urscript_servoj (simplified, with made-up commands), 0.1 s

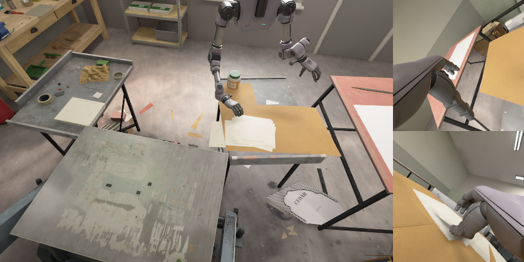R joints 0 11 80 107 -31 -100, 540 -180 777, 65 36 -67, 58 33 74, 38, tips 15 21 124, 23 73 125, 5 73 125, -13 73 122, -34 74 109. L joints 8 13 133 154 103 -160, 459 319 1000, 4 32 -95, -79 -57 -23, 96, tips 15 12 123, 26 -105 124, 5 -106 125, -16 -106 122, -40 -102 103. Torso joints 486. Base. Camera 1551 -661 1972, -60 9 -80, 15 99 0
right: servoj([0.0006, 0.1917, 1.4046, 1.8666, -0.5419, -1.7435])
right: rq_move(155)
right: set_thumb([0.015, 0.021, 0.124])
right: set_index([0.023, 0.073, 0.125])
right: set_middle([0.005, 0.073, 0.125])
right: set_ring([-0.013, 0.073, 0.122])
right: set_little([-0.034, 0.074, 0.109])
left: servoj([0.1359, 0.2270, 2.3135, 2.6849, 1.8011, -2.7953])
left: rq_move(0)
left: set_thumb([0.015, 0.012, 0.123])
left: set_index([0.026, -0.105, 0.124])
left: set_middle([0.005, -0.106, 0.125])
left: set_ring([-0.016, -0.106, 0.122])
left: set_little([-0.040, -0.102, 0.103])
set_torso([0.486])
set_base([0.000, 0.000, 0.0000])

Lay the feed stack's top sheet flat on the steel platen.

right: servoj([-0.0657, 0.1937, 1.5491, 1.6284, -0.5189, -1.4925])
right: rq_move(103)
right: set_thumb([0.015, 0.010, 0.124])
right: set_index([0.024, 0.084, 0.125])
right: set_middle([0.005, 0.084, 0.125])
right: set_ring([-0.014, 0.084, 0.121])
right: set_little([-0.036, 0.084, 0.109])
left: servoj([0.1359, 0.2285, 2.3134, 2.6852, 1.8008, -2.7947])
set_base([0.000, 0.000, 0.0001])
